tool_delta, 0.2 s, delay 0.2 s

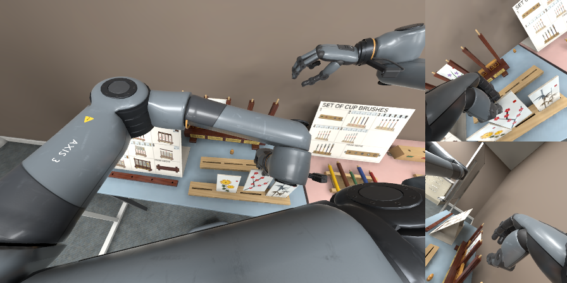R 299 270 450, -47 87 15, -83 -49 27, 31, tips 17 23 124, 26 70 124, 6 70 124, -13 40 67. L 186 480 206, -1 99 -12, -10 -12 -99, 0, tips 17 -39 123, 24 -54 124, 6 -53 124, -13 -40 58. Base. Head -12 55. Camera 722, 0 82 57, 100 0 0

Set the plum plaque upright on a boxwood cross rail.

R500500500500500500500t500500500i500500500r500500500 L500505458500500500500t505469484i499517492m500517490r500499499 B500500500
